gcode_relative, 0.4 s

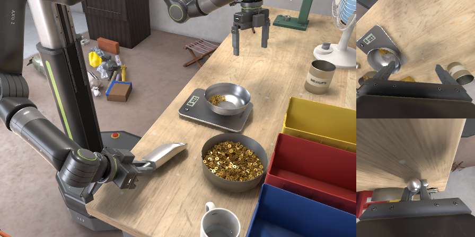R 482 -345 21, 29 73 -62, -93 37 0, 17. L 607 163 175, 17 -12 -98, 58 82 0, 110. Camera 796 -787 644, -34 69 -64, 90 44 0

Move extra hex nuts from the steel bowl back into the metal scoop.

T1 G91 G1 X0.3 Y1.0 Z-0.1 A0.0 B0.0 C0.0 S44.3
T2 G91 G1 X0.0 Y-0.1 Z0.0
